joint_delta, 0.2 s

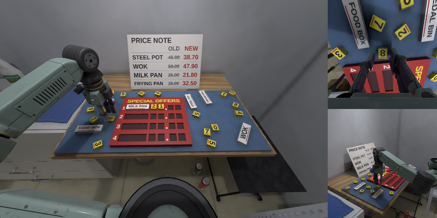R joints -95 102 75 110 73 100 -106, 576 276 61, 1 1 -100, 100 -3 1, 38. Torso joints 580. Base. Head 4 46. Camera 236 6 461, 69 5 -72, 8 -100 0

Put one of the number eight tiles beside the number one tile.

R500498503501503497500500 B500500500
